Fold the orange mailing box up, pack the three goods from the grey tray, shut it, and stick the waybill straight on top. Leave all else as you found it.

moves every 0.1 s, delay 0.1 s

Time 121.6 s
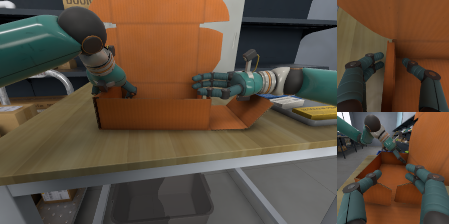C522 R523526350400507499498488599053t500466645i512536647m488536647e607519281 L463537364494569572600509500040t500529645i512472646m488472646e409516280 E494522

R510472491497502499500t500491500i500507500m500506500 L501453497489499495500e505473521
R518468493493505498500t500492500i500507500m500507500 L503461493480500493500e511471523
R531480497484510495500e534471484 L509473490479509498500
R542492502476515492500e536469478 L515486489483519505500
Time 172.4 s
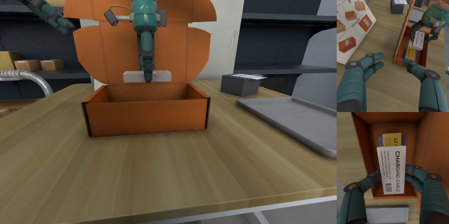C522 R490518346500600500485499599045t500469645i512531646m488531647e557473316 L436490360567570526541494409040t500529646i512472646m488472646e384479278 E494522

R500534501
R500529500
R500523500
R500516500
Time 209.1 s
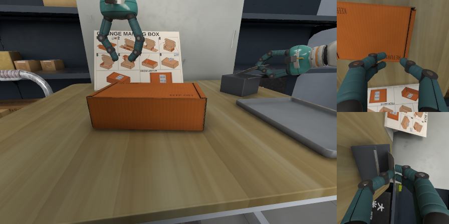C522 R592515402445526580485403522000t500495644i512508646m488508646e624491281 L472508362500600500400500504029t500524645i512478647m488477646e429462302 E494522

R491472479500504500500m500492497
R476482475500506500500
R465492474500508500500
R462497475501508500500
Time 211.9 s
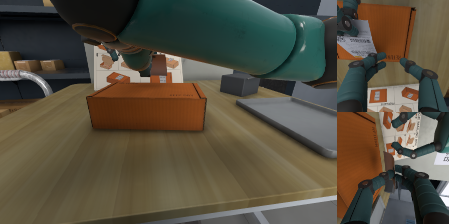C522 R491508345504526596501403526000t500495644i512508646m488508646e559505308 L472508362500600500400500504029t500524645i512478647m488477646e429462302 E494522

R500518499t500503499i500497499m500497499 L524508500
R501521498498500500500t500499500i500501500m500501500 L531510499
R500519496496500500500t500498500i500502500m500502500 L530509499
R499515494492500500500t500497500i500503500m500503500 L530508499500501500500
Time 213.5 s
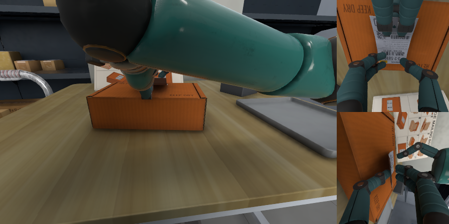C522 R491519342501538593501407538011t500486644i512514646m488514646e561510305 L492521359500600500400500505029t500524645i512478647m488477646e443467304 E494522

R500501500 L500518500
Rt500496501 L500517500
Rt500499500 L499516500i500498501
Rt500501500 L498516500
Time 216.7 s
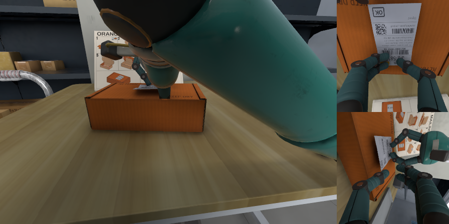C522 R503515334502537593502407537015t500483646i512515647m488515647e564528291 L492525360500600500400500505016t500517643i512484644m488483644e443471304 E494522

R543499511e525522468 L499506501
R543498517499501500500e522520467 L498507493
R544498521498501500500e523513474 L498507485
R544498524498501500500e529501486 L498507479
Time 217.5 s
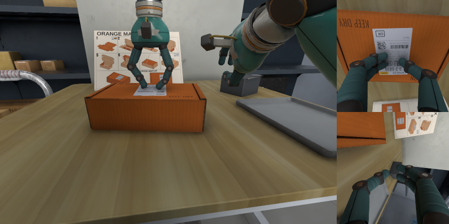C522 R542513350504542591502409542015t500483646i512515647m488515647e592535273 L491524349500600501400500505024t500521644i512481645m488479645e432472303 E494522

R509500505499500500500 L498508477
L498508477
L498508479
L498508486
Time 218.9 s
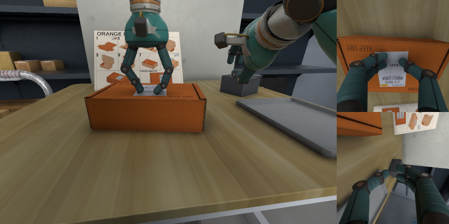C522 R545513351504542590502409542015t500483646i512515647m488515647e594535273 L491524339501600501400500505025t500522644i512480645m488479645e427474302 E494522

Rt500488500i500512500m500512500 L498473504t500504501i500494501m500496501
Rt500483500i500517500m500517500 L497460513t500508501i500491501m500492501
L495461520t500511500i500490500m500489500
L494463524i500492500m500491500
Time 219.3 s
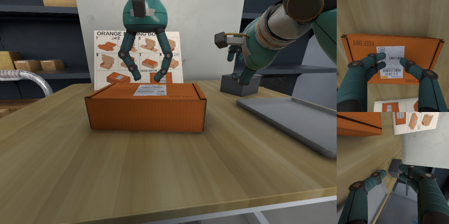C522 R545513351504542590502409542039t500471646i512527647m488527647e594535273 L490513343500600500400500505036t500527646i512474647m488474646e429466303 E494522

L495466523e513472500
L497478514e508479499
hold
hold
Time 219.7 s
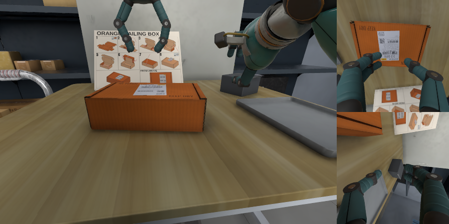C522 R545513351504542590502409542049t500466646i512532647m488532647e594535273 L488501350500600500400500505049t500534645i512468647m488467646e433458303 E494522

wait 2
L500500500
hold
R500500499
hold
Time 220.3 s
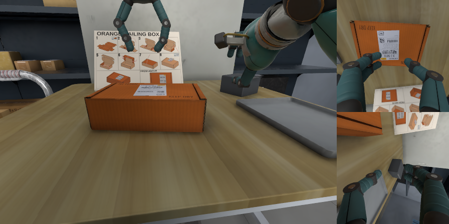C522 R545513351504542590502409542049t500466646i512533647m488532647e594535273 L488502351500600500400500505050t500534645i512467647m488467646e433458303 E494522

hold
hold
hold
hold
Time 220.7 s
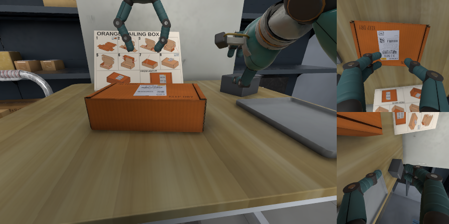C522 R545513351504542590502409542049t500466646i512533647m488532647e594535273 L488502351500600500400500505050t500534645i512467647m488467646e433458303 E494522

hold
hold
hold
hold
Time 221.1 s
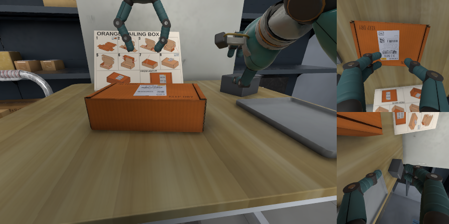C522 R545513351504542590502409542049t500466646i512533647m488532647e594535273 L488502351500600500400500505050t500534645i512467647m488467646e433458303 E494522

done
